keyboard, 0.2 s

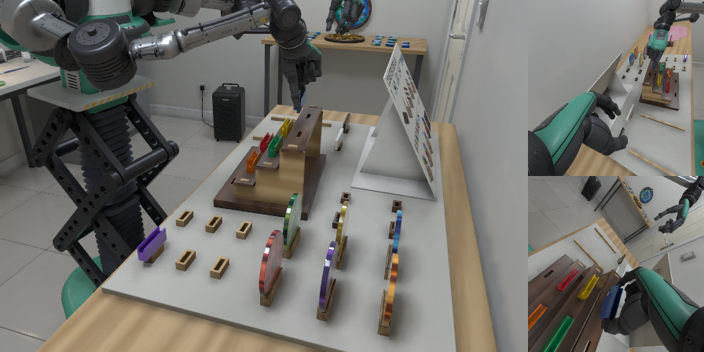R 82 282 927, 19 98 -6, 25 1 97, 44, tips 15 6 124, 15 85 125, 6 45 63, -10 43 56, -22 42 51. L 206 186 1289, -34 92 -17, -45 0 89, 40, tips 15 -19 125, 23 -74 125, 6 -74 125, -10 -40 66, -22 -39 59. Base. Camera 501, 0 46 89, 100 -1 0

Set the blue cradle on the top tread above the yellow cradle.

R> d16 f6 w19 x15
